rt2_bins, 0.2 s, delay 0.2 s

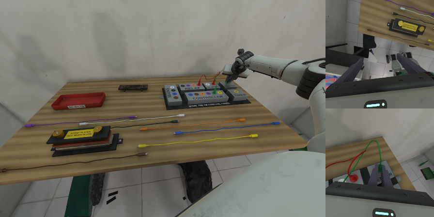R 559 -779 64, 43 -53 -73, -78 -63 -1, 12. L 409 327 286, 0 0 -100, 0 -100 0, 128. Base. Head -29 42. Camera 142 -38 440, 66 -36 -66, -48 -88 0

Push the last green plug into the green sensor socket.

0 127 127 123 129 130 129 255 128 128 128 128 128 128 0 128 128 128 128 128
